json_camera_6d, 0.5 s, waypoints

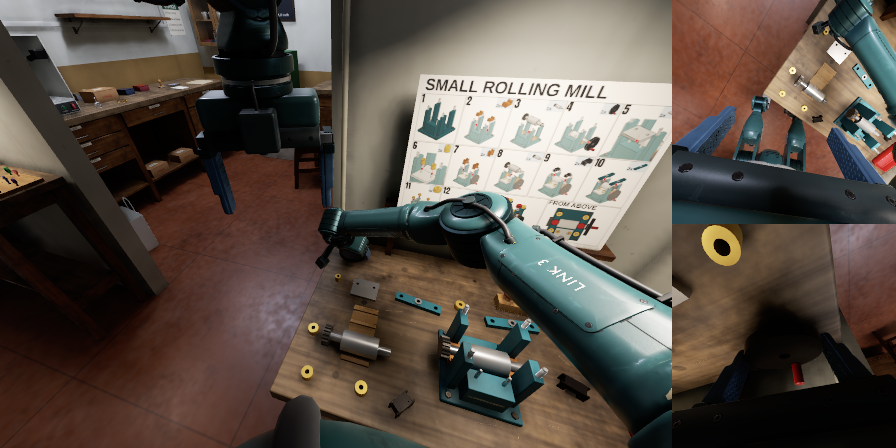R 51 79 754, 27 38 89, -87 -30 39, 83. L -73 -31 316, 0 79 62, 99 -8 9, 110. Base. Camera 547, 0 -79 -61
{"right": {"position": [0.051, 0.079, 0.754], "rotation": [-0.415, 0.876, -0.245, -0.869, -0.303, 0.390], "gripper": 0.083}, "left": {"position": [-0.073, -0.031, 0.316], "rotation": [-0.120, -0.612, 0.781, 0.993, -0.077, 0.092], "gripper": 0.110}, "base": [0.000, 0.000, 0.000]}

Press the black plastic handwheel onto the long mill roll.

{"right": {"position": [0.039, 0.057, 0.688], "rotation": [-0.466, 0.764, -0.446, -0.869, -0.303, 0.390], "gripper": 0.073}, "left": {"position": [-0.073, -0.031, 0.316], "rotation": [-0.120, -0.613, 0.781, 0.993, -0.077, 0.092], "gripper": 0.110}, "base": [0.000, 0.000, 0.000]}
